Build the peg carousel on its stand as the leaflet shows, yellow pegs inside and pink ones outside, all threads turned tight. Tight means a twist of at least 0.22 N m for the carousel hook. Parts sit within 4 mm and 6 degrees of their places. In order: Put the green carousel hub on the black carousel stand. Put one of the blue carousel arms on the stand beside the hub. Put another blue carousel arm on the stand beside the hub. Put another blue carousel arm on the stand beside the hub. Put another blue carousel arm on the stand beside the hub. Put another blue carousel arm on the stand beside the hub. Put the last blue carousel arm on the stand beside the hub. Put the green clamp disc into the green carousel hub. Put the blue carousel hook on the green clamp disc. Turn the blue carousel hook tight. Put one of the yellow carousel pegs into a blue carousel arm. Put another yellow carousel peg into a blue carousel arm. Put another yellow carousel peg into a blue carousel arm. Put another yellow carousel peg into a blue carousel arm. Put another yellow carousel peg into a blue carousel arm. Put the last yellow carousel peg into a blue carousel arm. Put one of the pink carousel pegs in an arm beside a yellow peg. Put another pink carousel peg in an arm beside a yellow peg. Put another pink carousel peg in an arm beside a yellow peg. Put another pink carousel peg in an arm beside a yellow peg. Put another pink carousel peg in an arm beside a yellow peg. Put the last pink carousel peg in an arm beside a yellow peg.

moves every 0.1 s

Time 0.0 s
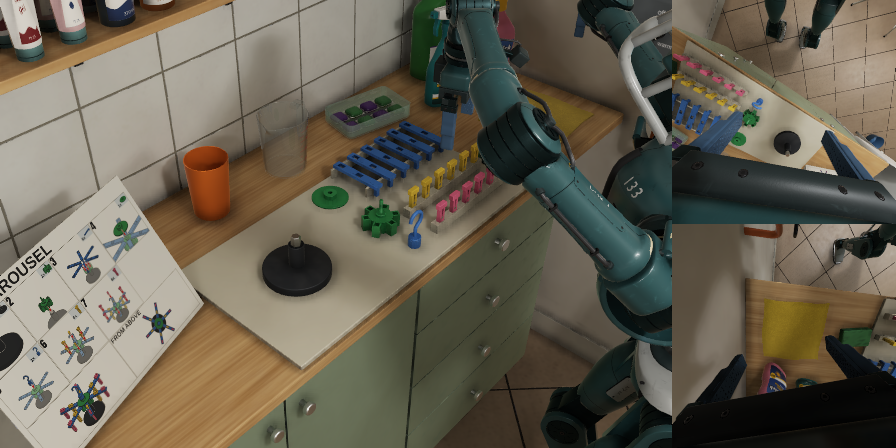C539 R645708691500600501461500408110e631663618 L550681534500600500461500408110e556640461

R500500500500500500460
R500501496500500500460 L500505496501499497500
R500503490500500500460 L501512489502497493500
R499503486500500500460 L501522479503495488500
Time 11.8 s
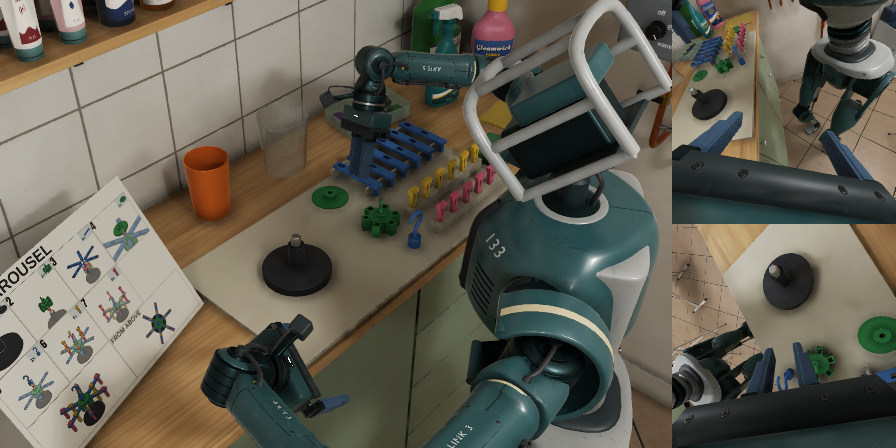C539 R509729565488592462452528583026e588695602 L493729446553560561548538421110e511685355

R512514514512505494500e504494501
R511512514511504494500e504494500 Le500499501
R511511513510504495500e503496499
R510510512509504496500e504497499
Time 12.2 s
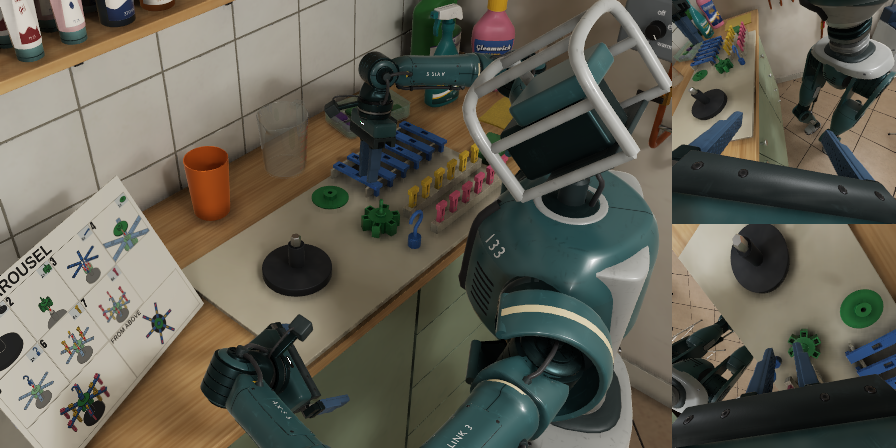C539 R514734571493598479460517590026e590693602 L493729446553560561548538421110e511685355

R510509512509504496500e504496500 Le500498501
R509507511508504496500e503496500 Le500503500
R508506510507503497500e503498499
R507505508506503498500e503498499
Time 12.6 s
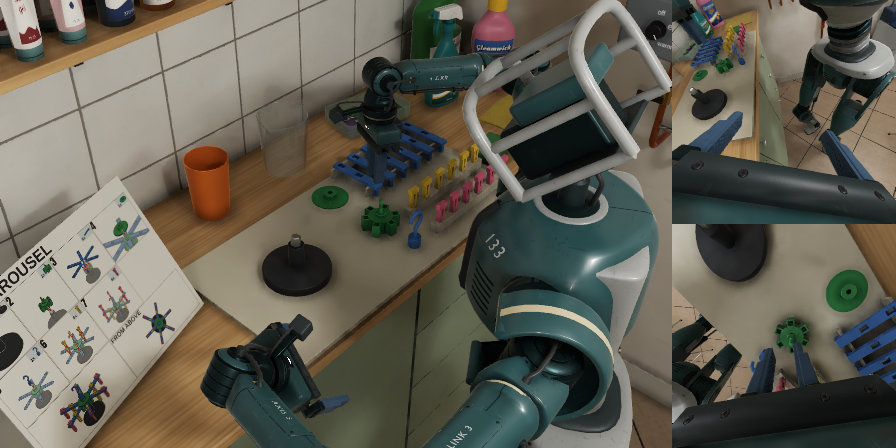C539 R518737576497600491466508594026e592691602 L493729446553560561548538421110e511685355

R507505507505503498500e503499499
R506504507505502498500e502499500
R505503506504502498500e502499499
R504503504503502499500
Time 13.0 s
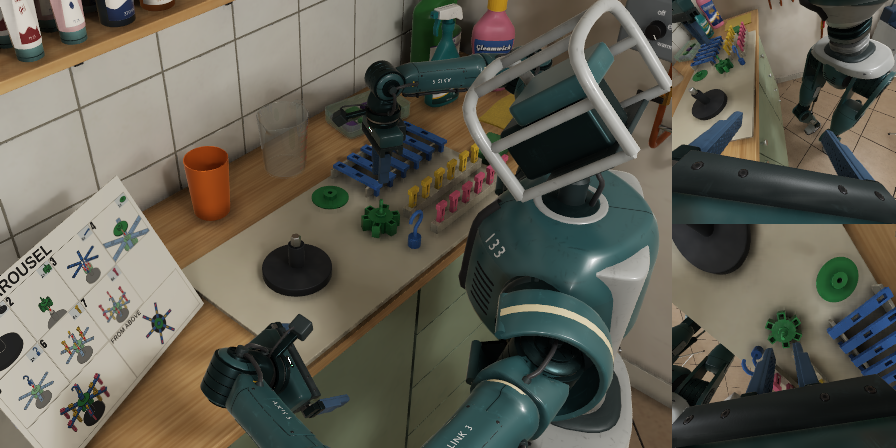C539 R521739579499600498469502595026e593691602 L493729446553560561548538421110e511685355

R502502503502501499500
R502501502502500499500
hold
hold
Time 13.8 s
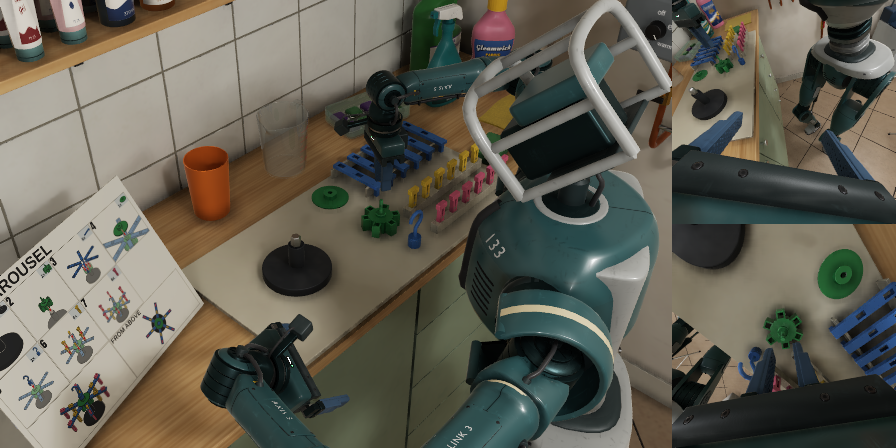C539 R522744578500600500470500595026e594691602 L493729446553560561548538421110e511685355

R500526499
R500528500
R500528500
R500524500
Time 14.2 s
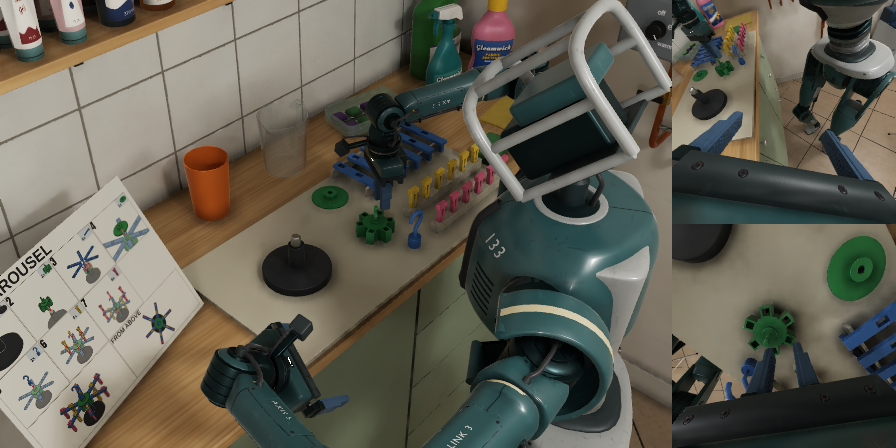C539 R522757578500600500470501595026e593693602 L493729446553560561548538421110e511685355

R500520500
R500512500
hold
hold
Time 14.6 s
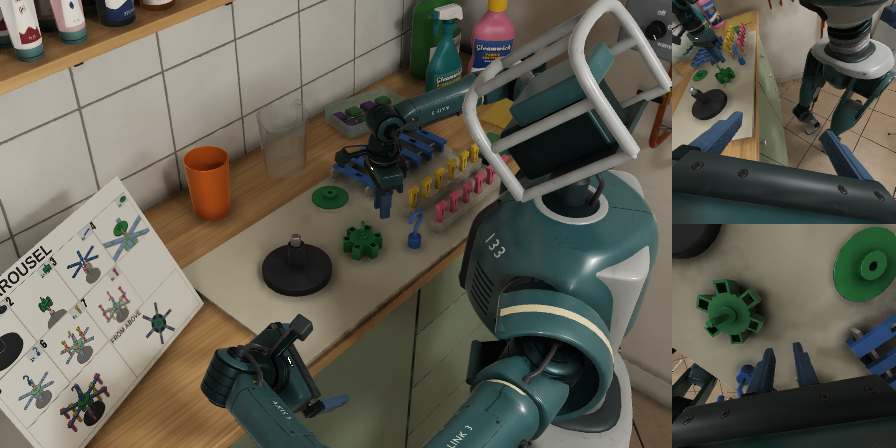C539 R522761578500600500470500595026e593694602 L493729446553560561548538421110e511685355

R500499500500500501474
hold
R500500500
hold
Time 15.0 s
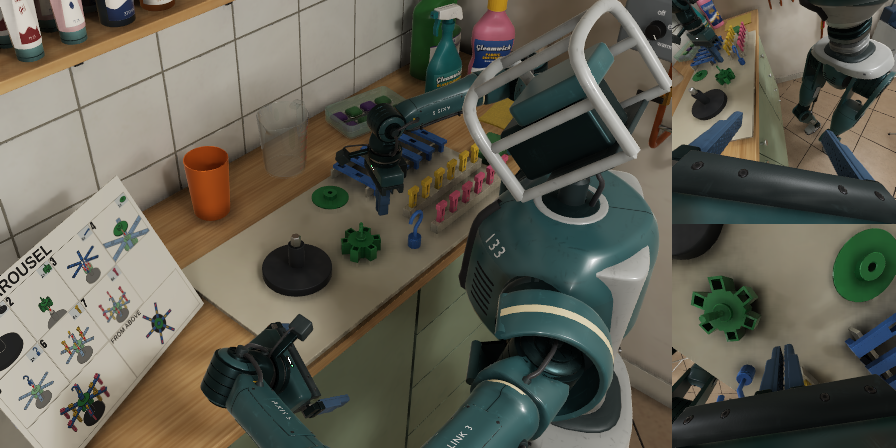C539 R522761578499600500470500595000e593694602 L493729446553560561548538421110e511685355

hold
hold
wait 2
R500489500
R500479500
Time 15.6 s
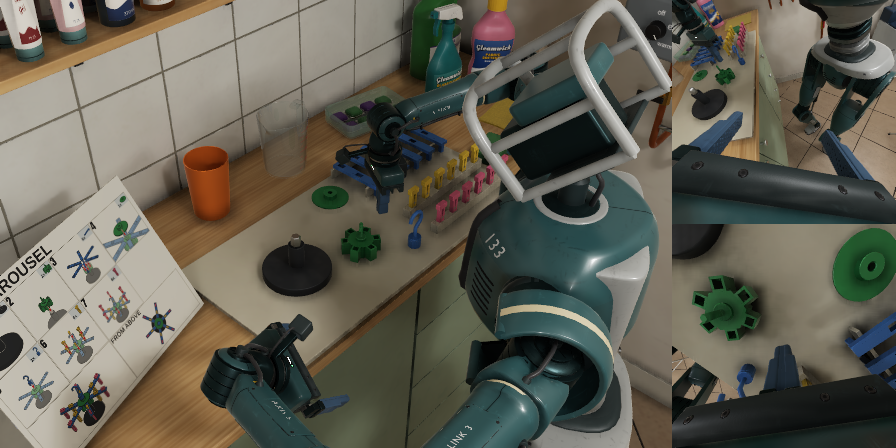C539 R522759578500600500470500595000e593694602 L493729446553560561548538421110e511685355

R500476500
R500478500500500499526
R499487500
R499496500
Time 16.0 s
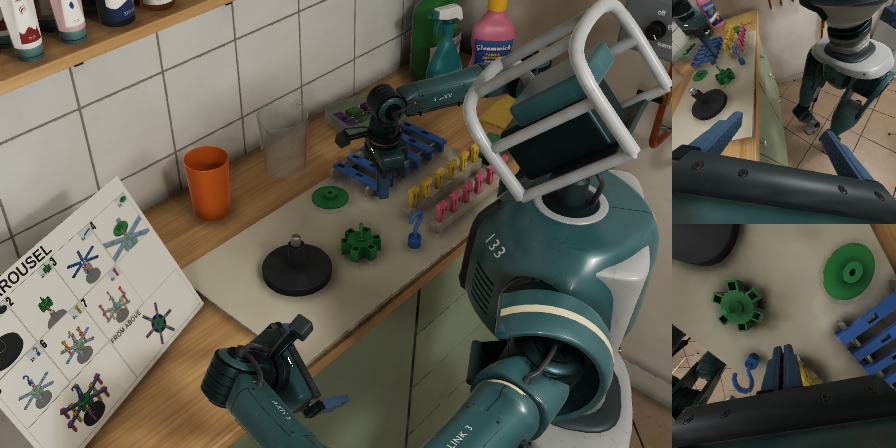C539 R522750578500600500470500595007e594693602 L493729446553560561548538421110e511685355

hold
hold
hold
hold
hold
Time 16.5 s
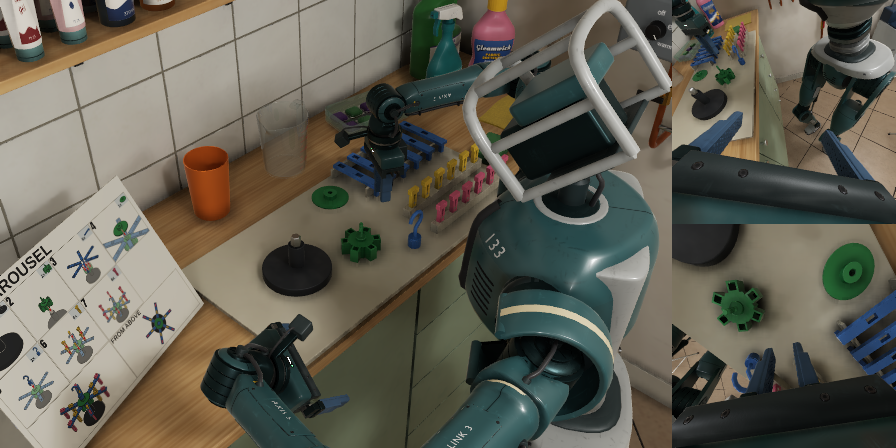C539 R522750578500600500470500595026e594693602 L493729446553560561548538421110e511685355

R495500490
R488500479e480494501 Le500500501
R481500467
R478499461
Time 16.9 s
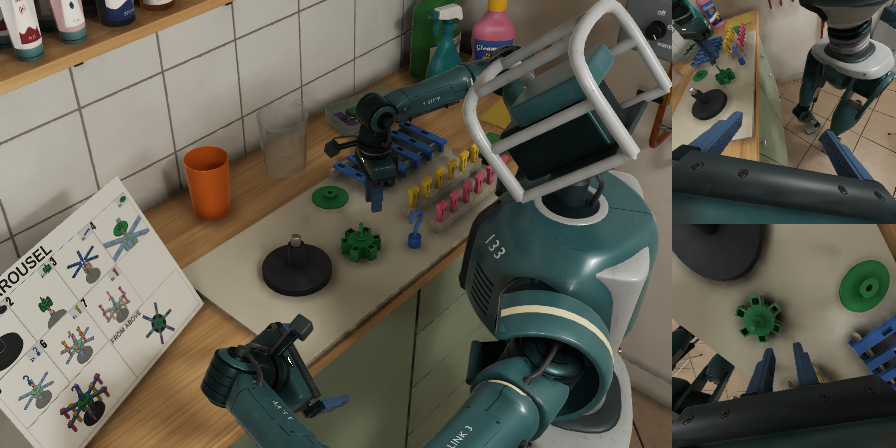C539 R516750567500600500470500595026e585691602 L493729446553560561548538421110e511685355

R481500466
R487500477
R494500488
hold
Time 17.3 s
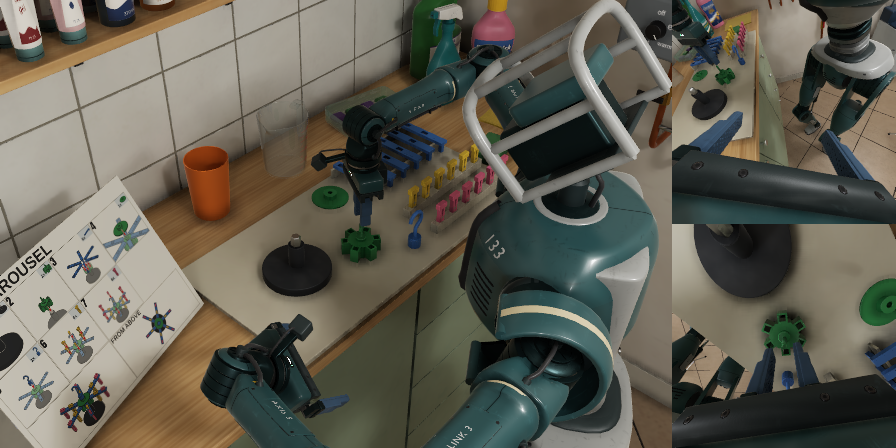C539 R511750558500600500470500595026e574689601 L493729446553560561548538421110e511685355

R500500500
hold
R500502500
R499511501
R499520501
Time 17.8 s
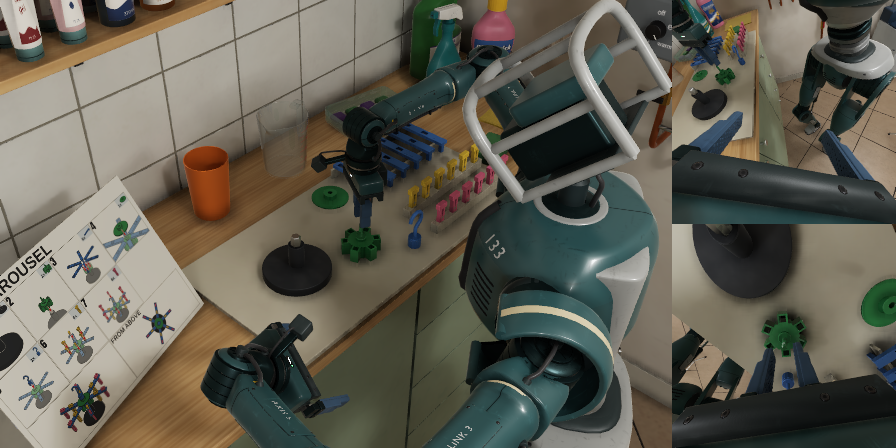C539 R511752558500600500470500595026e573690601 L493729446553560561548538421110e511685355

R499523501
R500521500
R501513500
R500504500
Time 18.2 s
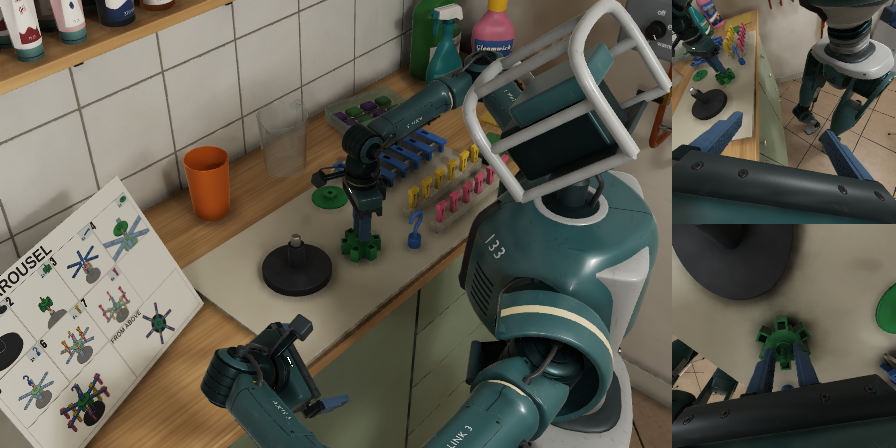C539 R511760559500600500470500595026e573693600 L493729446553560561548538421110e511685355

hold
R500500500500500500474
hold
hold
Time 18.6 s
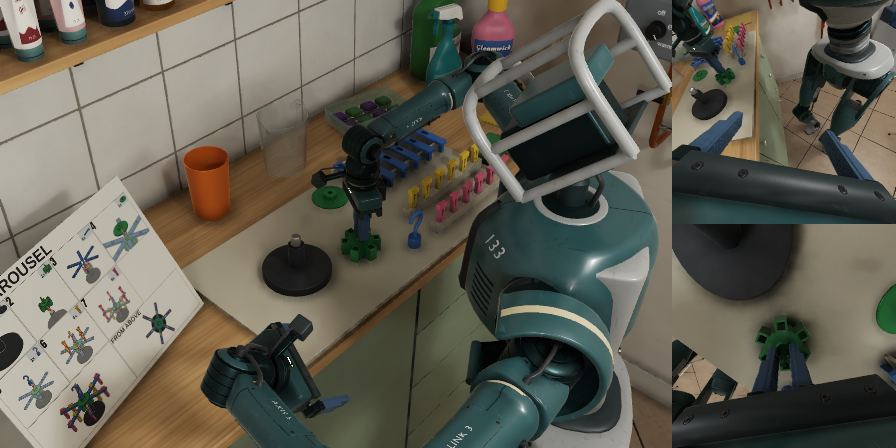C539 R511761559500600500470500595012e573693600 L493729446553560561548538421110e511685355

hold
hold
hold
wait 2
R498487499500501500500
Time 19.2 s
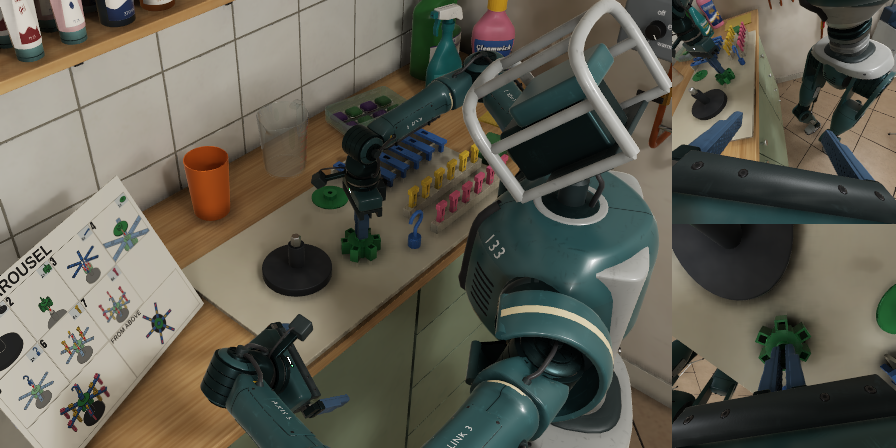C539 R511760559501600500470500595007e573693600 L493729446553560561548538421110e511685355

R495474497500502500500
R486462492500505500500
R476455488500508500500e475480492
R467456483500511500500e464480487
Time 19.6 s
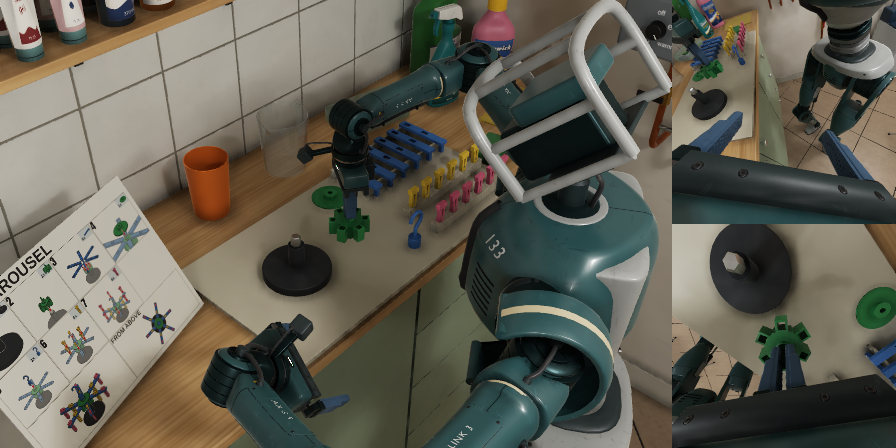C539 R503742555500600500479500598007e567687599 L493729446553560561548538421110e511685355

R460462480500514500500e459483483
R455477477500516500500e454486477
R453490476500516500500e454489473
R462500480500513500500e464497477
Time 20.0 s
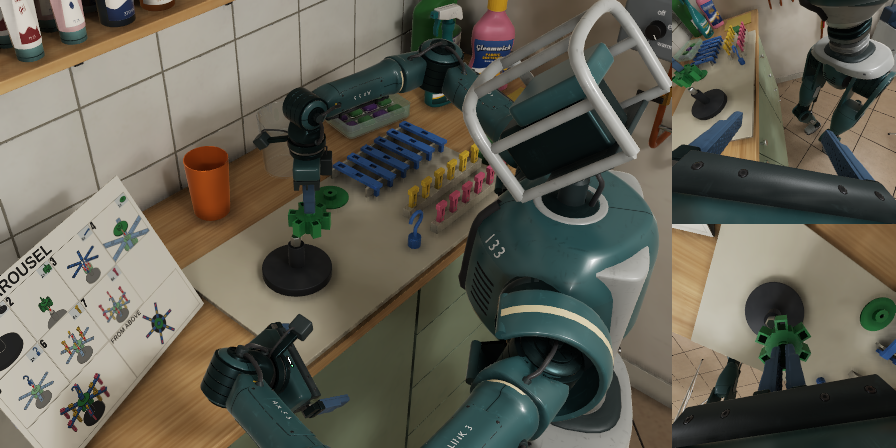C539 R483733544501600500502500600007e547681589 L493729446553560561548538421110e511685355

R474506487500509501500e477501484
R488506494500505501500
hold
R500500500
hold
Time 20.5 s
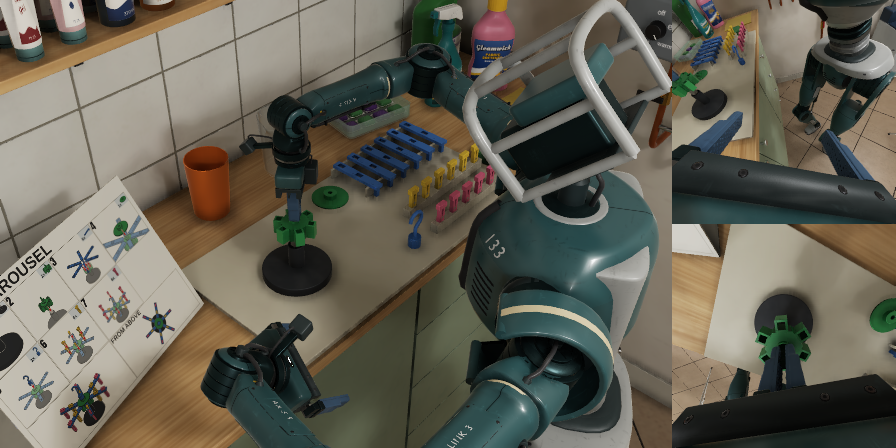C539 R479735542501600500509500600007e541681585 L493729446553560561548538421110e511685355

hold
hold
R500502500
R500504500
R500507500
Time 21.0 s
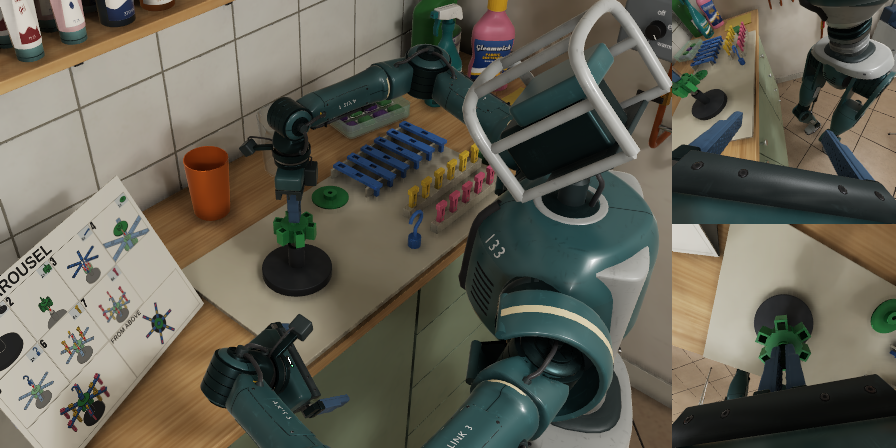C539 R479737542501600500509500600007e541681585 L493729446553560561548538421110e511685355

R500512500
R500515500
R500512500
R500507500
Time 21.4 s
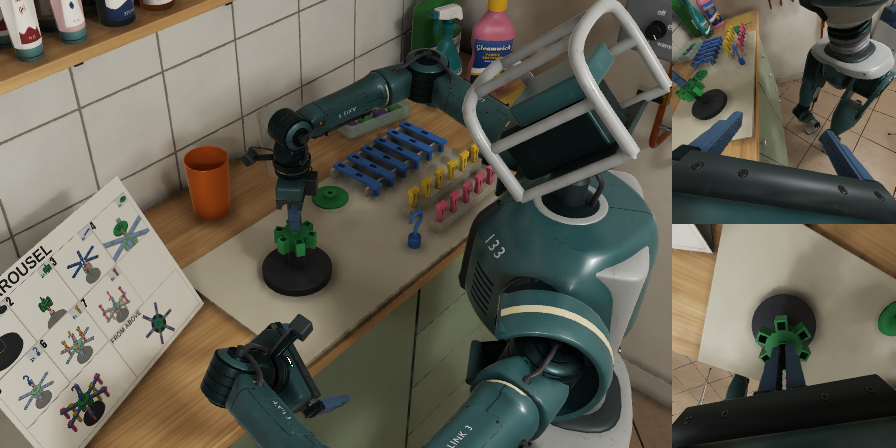C539 R479742541501600499509501600007e541684585 L493729446553560561548538421110e511685355

hold
hold
hold
R500502500500500500519
hold
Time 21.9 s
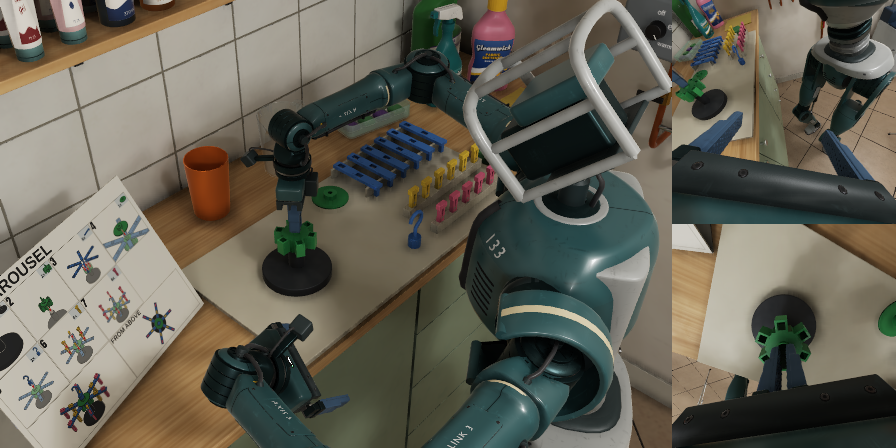C539 R479742541500600500509500600013e541684585 L493729446553560561548538421110e511685355

hold
R500500500
hold
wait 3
R500487500
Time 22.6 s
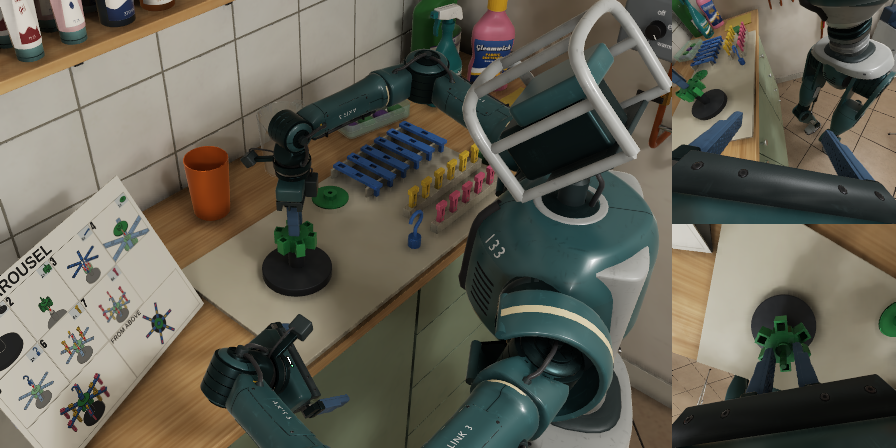C539 R479742542500600500509500600026e541684585 L493729446553560561548538421110e511685355

R501475502500498500500
R504471509500490500500
R509476518500482500512
R513486528500473500500
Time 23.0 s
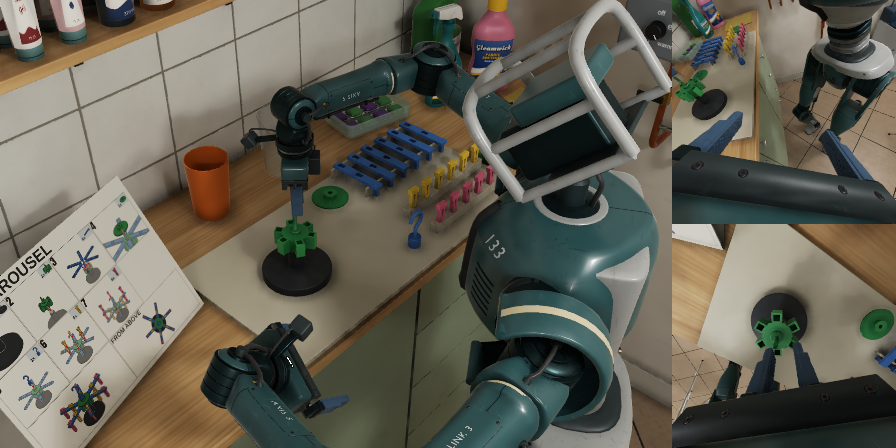C539 R481731546500600500494500600030e544680587 L493729446553560561548538421110e511685355

R516497534500466500500
R517502537500464500500
R517503537500464500500
R517503536500463499500
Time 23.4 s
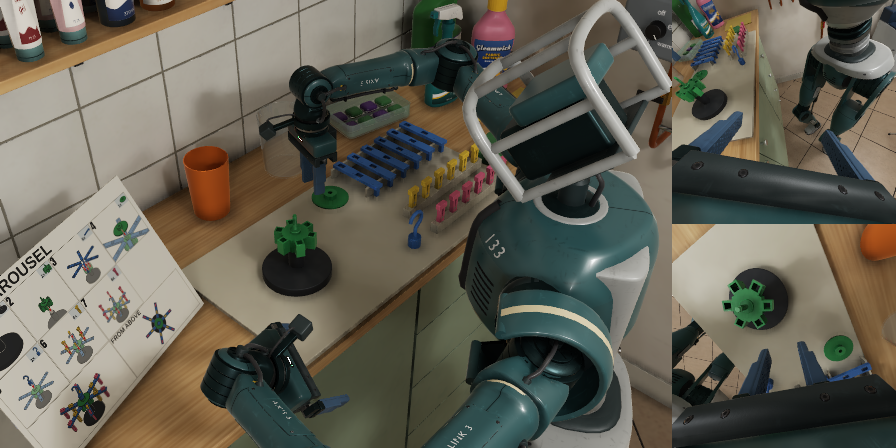C539 R488731562500600500444500583038e556683594 L493729446553560561548538421110e511685355

R517503536500463499500e526502511
R517503536500464500500
R517504536500464500500
R517509536500463500500
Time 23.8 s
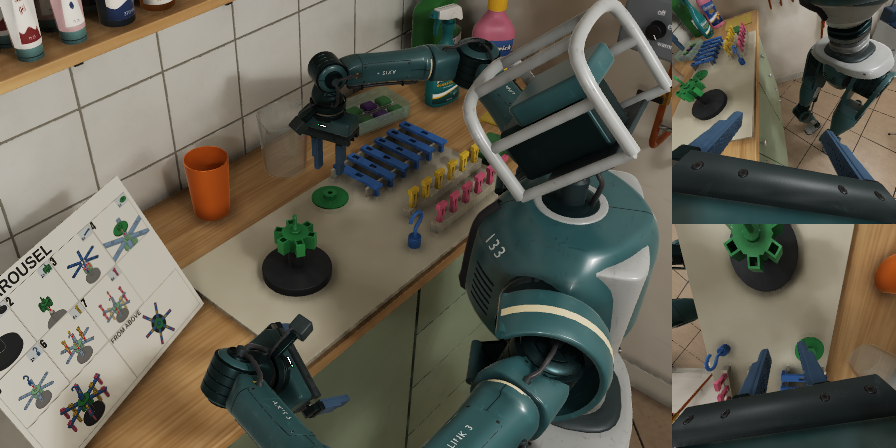C539 R495732578501600500408501540038e568685599 L493729446553560561548538421110e511685355

R516513536500463500500
R517518537501463500500
R517522536501463500500
R517525536500463500500
